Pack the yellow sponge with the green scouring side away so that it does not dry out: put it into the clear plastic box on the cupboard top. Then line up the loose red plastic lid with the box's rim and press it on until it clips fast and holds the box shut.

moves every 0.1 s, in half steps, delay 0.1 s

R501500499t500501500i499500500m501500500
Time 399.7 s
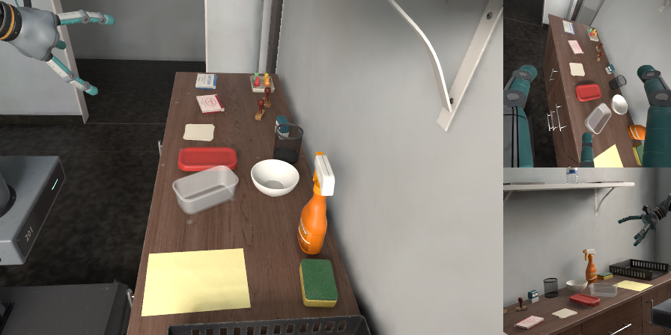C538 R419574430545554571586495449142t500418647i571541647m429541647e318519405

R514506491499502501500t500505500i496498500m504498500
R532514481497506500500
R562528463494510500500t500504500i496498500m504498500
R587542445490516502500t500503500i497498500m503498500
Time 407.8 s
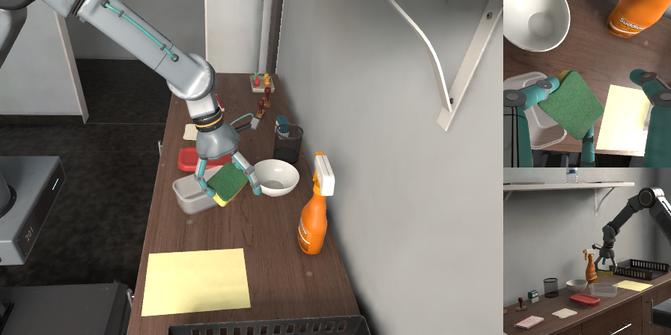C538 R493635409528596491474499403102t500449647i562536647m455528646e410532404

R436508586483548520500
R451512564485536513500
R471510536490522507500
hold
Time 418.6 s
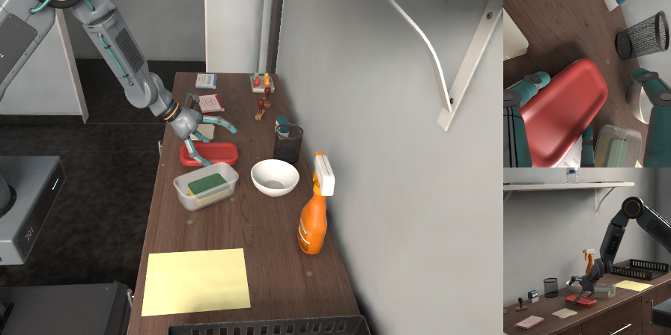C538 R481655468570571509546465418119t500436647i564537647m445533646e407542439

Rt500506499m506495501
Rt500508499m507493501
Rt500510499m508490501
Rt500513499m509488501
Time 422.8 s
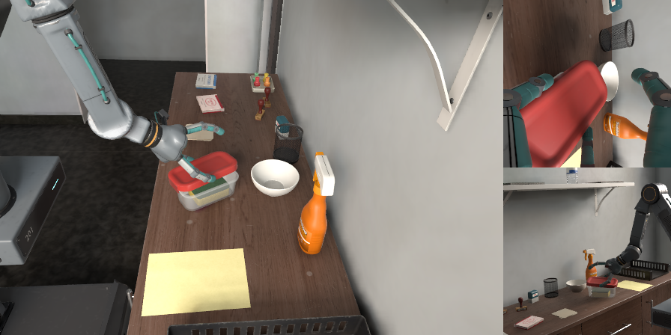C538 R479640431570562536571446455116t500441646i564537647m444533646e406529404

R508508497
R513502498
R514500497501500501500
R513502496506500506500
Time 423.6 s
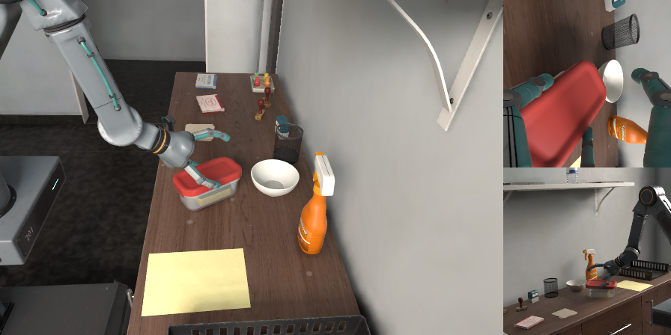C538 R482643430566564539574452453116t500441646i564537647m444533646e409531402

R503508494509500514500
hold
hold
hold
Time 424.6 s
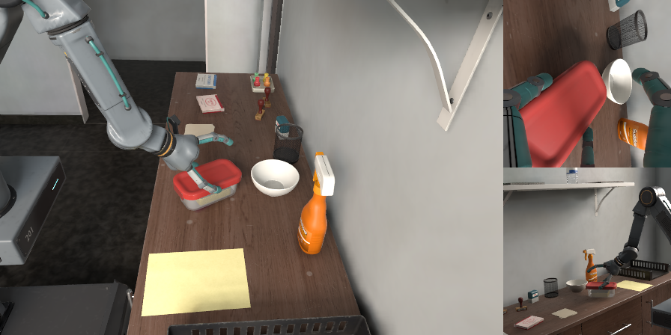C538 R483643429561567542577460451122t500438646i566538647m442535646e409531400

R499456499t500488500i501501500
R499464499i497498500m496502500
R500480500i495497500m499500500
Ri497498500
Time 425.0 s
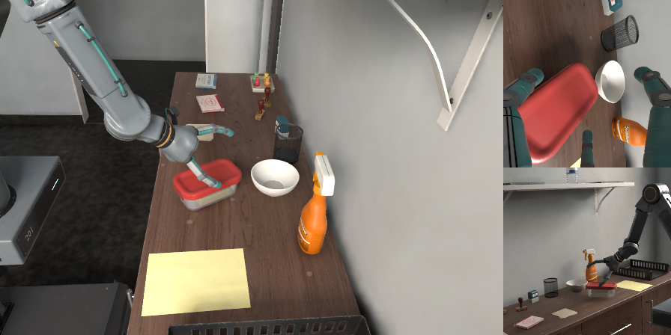C538 R483638429561567542577460451133t500427647i565538647m436538646e404528400

R500498500
R499498499
Rt500507500i493496500m507496500
Rt500522503i481489503m519489503
Rt500528504i481489503m519489503
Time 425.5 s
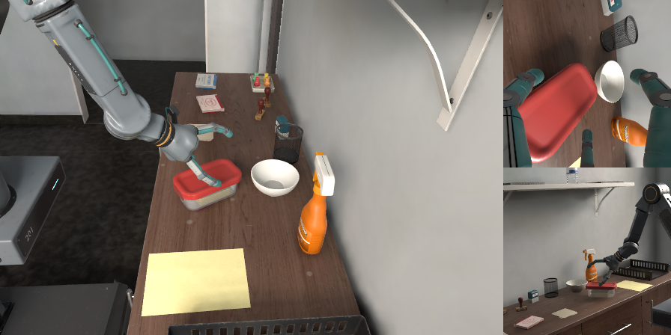C538 R483638429561567542577460451116t500435647i557533648m443533647e404528400

Rt500527501i481489501m518489501
Rt500527498i482489499m518489499
Rt500524496i482490498m517490499
Ri485491498m514492499
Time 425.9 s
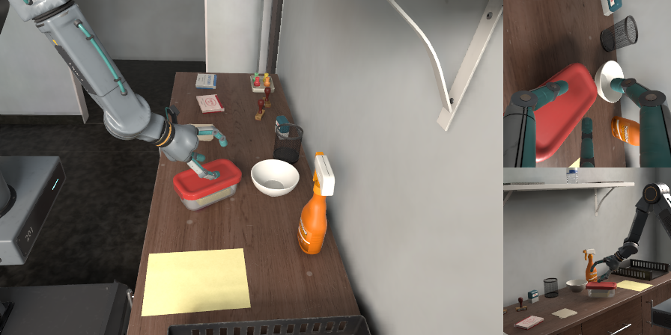C538 R483638429561567542577460451057t500470648i534519648m465520648e404528400

Rt500507499i486492498m513493499
Rm511494499
hold
hold
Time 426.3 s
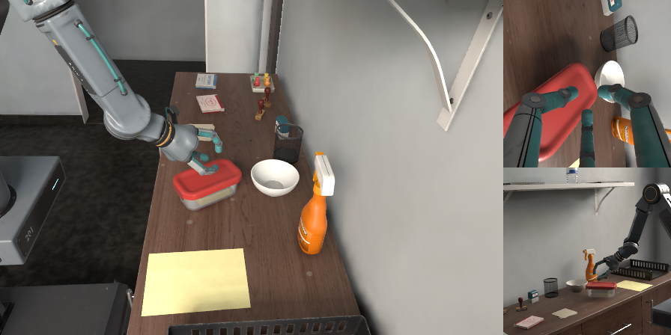C538 R483638429561567542577460451032t500477647i521512647m479512647e404528400

hold
hold
R499510493t500502499i497499499m503498498
R497524486t500501500i499500500m501499500
R496540479
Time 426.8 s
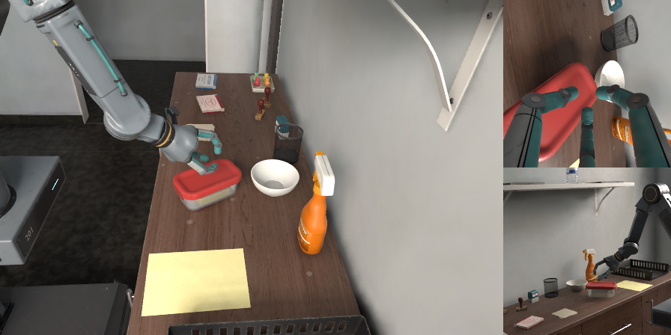C538 R482639429561567542577460451027t500478646i518511646m482511646e405528400

R496544476
R496540482
R498532490
R499526496
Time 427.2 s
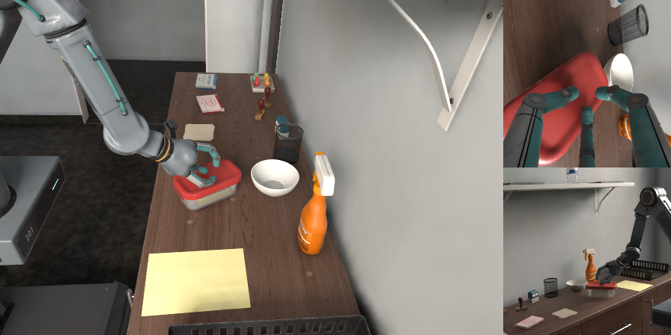C538 R482646426561567542577460451026t500481645i519511646m481511647e411532398

R500524497
R501524496t500496502
R503518497t500492503m497498500
R503502497t500491504
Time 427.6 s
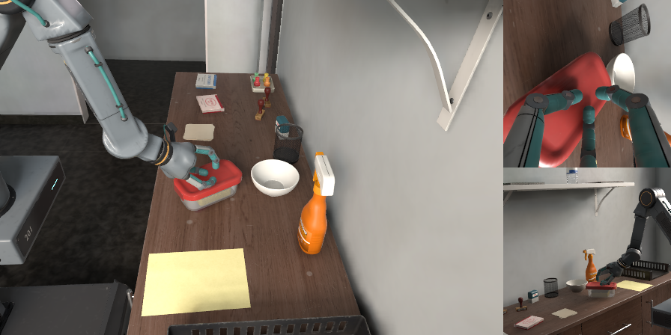C538 R481647426562566542577460451023t500484644i519511646m484513646e412533398

R503484497t500489505m495497501
R501456496t500488505
R501434499t500489504
R499440499t500498500m500501500
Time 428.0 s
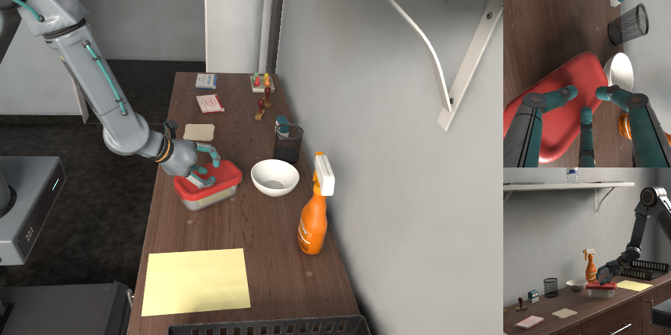C538 R482642425561567542577460451032t500473648i519511646m480510647e407530398

R500466500t500504499m501501500
R500488500t500505498
Rt500504499
hold
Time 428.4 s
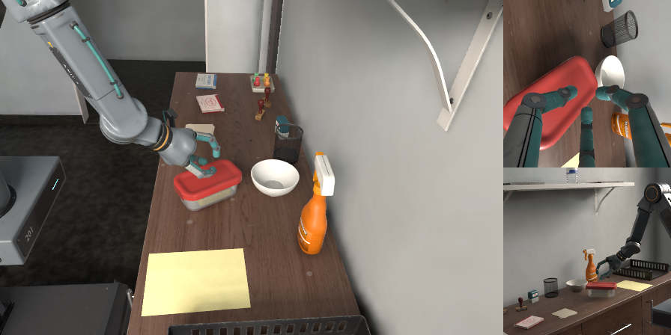C538 R482637425561567542577460451029t500477647i519511646m480511647e404527398

R499496499t500495500i506503501m495503500
R494484494t500482500i516509500m485509500
R487466490t500471500i525514500m475515500
R473442482t500465500i531518500m469519500
R460424472t500467499i532519499m468519499
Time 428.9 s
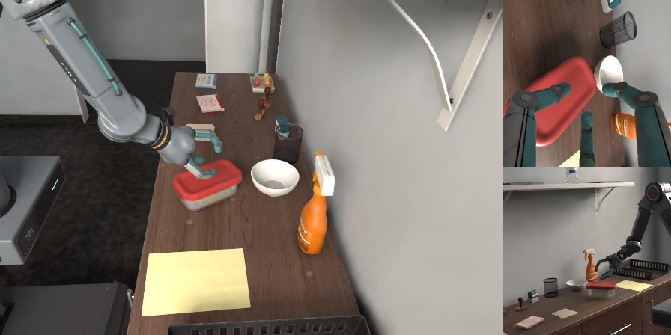C538 R481634424561567542577460451071t500455647i537521647m463521648e399524397

R446418464t500478499i523513499
R440424458t500486499
R446438464
R457454472
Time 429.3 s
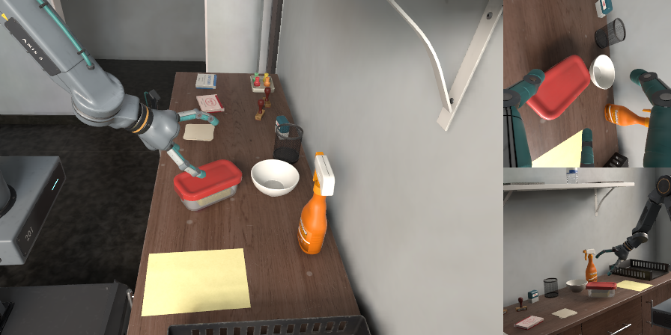C538 R472621418561567542577460451132t500426647i564537647m437537647e381517394

R474474483t500501500
R489488492t500501500
hold
hold
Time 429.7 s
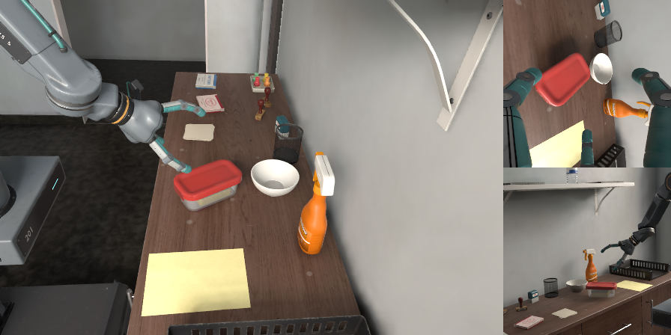C538 R467616415561567542577460451133t500425646i564537647m436537646e376516394

hold
hold
hold
hold
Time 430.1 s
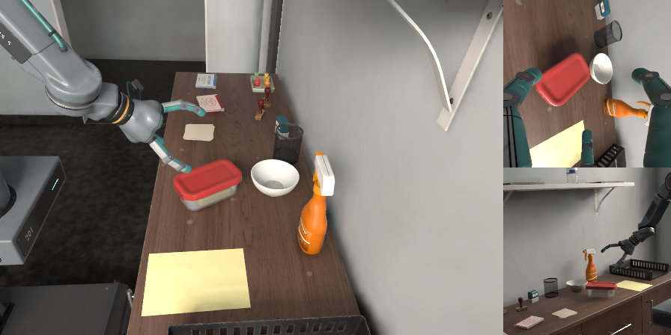C538 R467616415561567542577460451133t500425646i564537647m436537646e376516394

hold
hold
hold
hold
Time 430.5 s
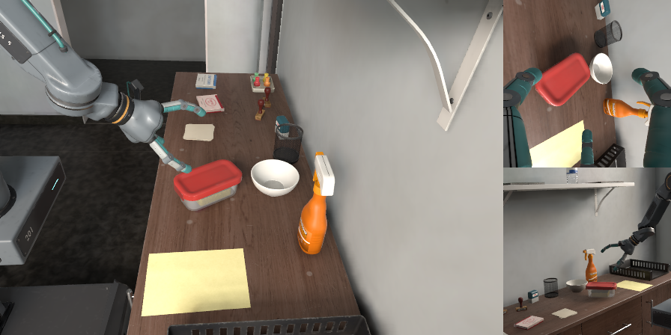C538 R467616415561567542577460451133t500425646i564537647m436537646e376516394

done
